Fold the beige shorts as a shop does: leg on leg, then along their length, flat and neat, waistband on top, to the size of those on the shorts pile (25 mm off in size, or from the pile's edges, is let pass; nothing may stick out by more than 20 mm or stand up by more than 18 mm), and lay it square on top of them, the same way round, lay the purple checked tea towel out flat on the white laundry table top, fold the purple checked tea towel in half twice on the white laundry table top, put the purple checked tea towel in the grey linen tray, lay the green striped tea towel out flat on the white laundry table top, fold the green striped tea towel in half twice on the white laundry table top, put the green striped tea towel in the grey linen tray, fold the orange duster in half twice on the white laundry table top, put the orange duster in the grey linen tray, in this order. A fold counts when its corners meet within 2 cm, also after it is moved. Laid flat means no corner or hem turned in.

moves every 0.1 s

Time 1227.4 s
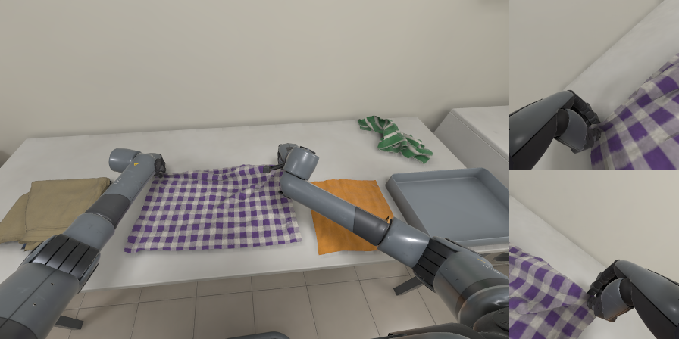C549 R525647384500598520498480598000t517543621i524557624m506556624r487552621e587605283 L408668394500600503502503400000t516457621i524442624m506443624r487447621e417599283 E493549

L499497498500499501500
L499491498
L500484497501499500500
R500498499 L500481495503499500500
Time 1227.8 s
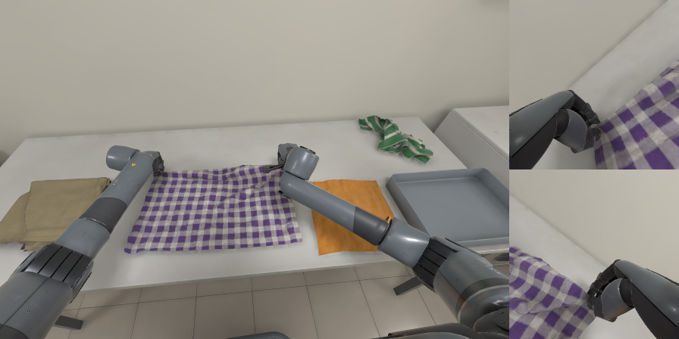C549 R525647383500598520498480598000t517543621i524557624m506556624r487552621e588605283 L409663392500600504504504400000t516457621i524442624m506443624r487447621e415601279 E493549

R500498499 L500482494504499500500
R500498500 L500484493503500500500
L499485492503500500500
R500499500501499500500 L498485491503499500500
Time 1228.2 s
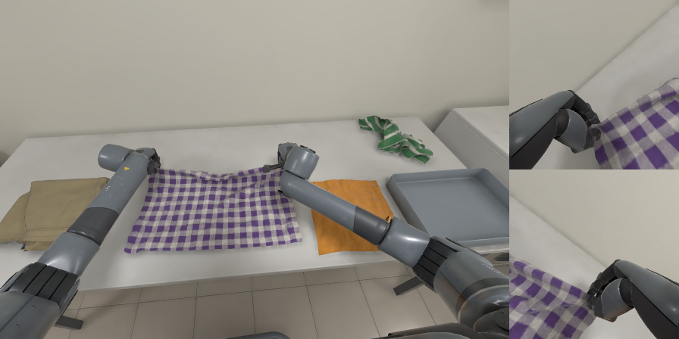C549 R525646383500598520498480598000t517543621i524557624m506556624r487552621e588605283 L408656389499600509505509401000t516457621i524442624m506443624r487447621e411604272 E493549

R500498499 L499486490504499500500
R501497498501500500500 L500486488504499500500
R501496498502500500500 L499486486503499501500
R500496498502499500500 L500487486503500500500
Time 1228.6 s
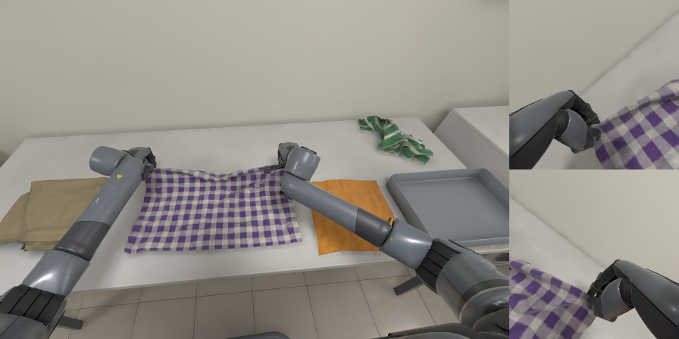C549 R525645383499597522497478597000t517543621i524557624m506556624r487552621e589605282 L408650384499599515506515401000t516457621i524442624m506443624r487447621e407607264 E493549

R500496497502499500500 L499488486504500500500
R501497496 L499489485503500500500
R501497495502499500500 L500491483503499500500
R501497495 L499493483503499500500
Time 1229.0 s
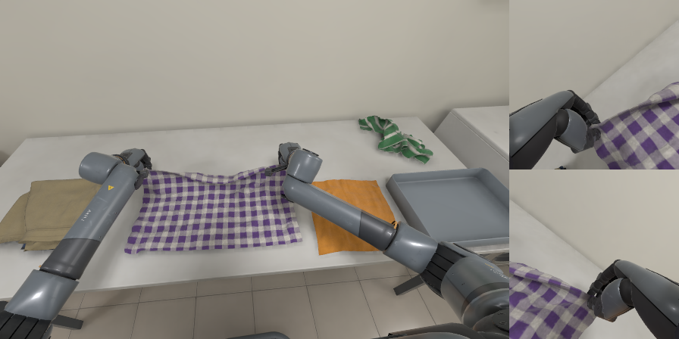C549 R525644381499597525495475597000t517543621i524557624m506556624r487552621e590605280 L408645377499598520507520402000t516457621i524442624m506443624r487447621e405609255 E493549

R500498495502499500500 L499496483503500500500
R500499494503500501500 L500498484504500501500
R500500492503500501500 L500500483504500501500
R501500490503499500500 L500500483504500500500
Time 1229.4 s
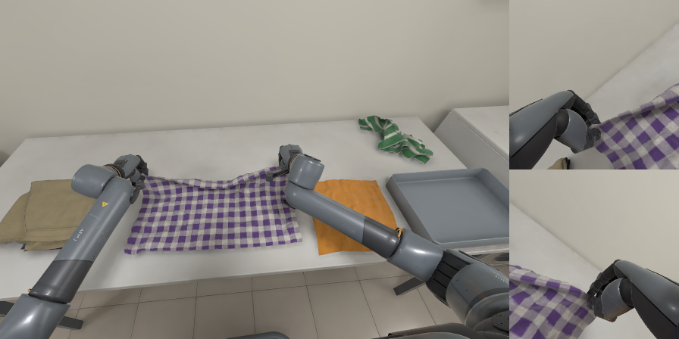C549 R525643378498596529495471596000t517543621i524557624m506556624r487552621e592606277 L407644370498597526507526404000t516457621i524442624m506443624r487447621e404612246 E493549

R502501488504499500500 L500500483504500500500
R501501486504500500500 L500500483504500500500
R502501484504500500500 L500501482504500500500
R501500482504500500500e509501485 L500501482504500500500
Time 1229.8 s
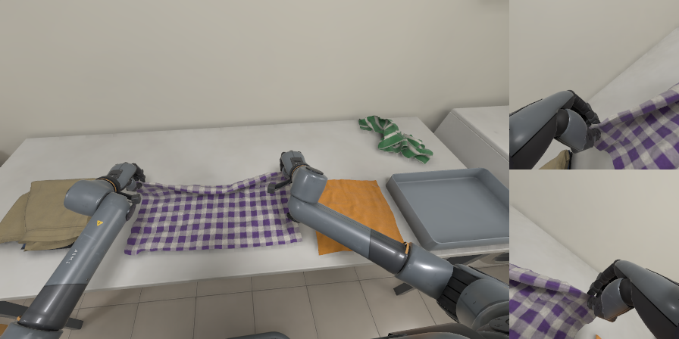C549 R526643372498594535495465594000t517543621i524557624m506556624r487552621e594607271 L407644362498595532507532406000t516457621i524442624m506443624r487447621e404614236 E493549

R502501480504500500500 L500501481504500501500
R502501479503499500500 L500500481504500501500
R502501479503499500500 L501500481504500500500
R502501480503500500500 L501501483503501500500
